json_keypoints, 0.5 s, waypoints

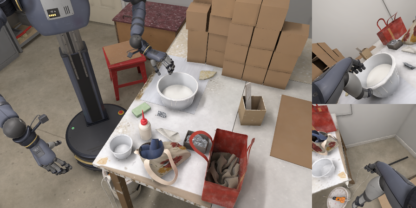R 655 -158 147, -32 42 -85, 95 10 -31, 96, tips 15 -12 123, 21 106 124, 4 106 125, -13 107 122, -28 104 102. L 343 417 138, 38 24 -90, -71 -55 -44, 62, tips 15 -8 124, 21 -85 126, 4 -85 125, -12 -86 121, -28 -88 109. Camera 1335 23 1023, -65 22 -73, 37 93 -5
{"right": {"points": [693.3, -209.3, 248.6, 599.9, -164.1, 164.9, 709.6, -152.8, 129.0], "thumb": [14.9, -12.0, 123.1], "index": [21.1, 105.6, 124.2], "middle": [4.0, 106.3, 125.3], "ring": [-12.5, 106.7, 121.6], "little": [-28.2, 104.4, 102.2]}, "left": {"points": [298.2, 388.5, 245.3, 314.5, 394.5, 119.8, 372.2, 439.5, 156.0], "thumb": [15.0, -8.4, 124.5], "index": [20.9, -85.0, 125.6], "middle": [4.2, -85.2, 125.2], "ring": [-12.3, -85.8, 121.5], "little": [-27.7, -88.0, 108.8]}}

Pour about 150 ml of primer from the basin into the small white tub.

{"right": {"points": [696.0, -212.7, 240.7, 602.8, -167.4, 156.8, 712.6, -156.2, 121.1]}, "left": {"points": [294.4, 380.2, 238.7, 305.9, 387.2, 112.5, 365.9, 431.2, 147.2], "thumb": [15.1, -8.0, 124.4], "index": [21.7, -85.1, 125.6], "middle": [4.2, -84.6, 125.2], "ring": [-12.4, -85.6, 121.5], "little": [-27.6, -87.9, 108.8]}}
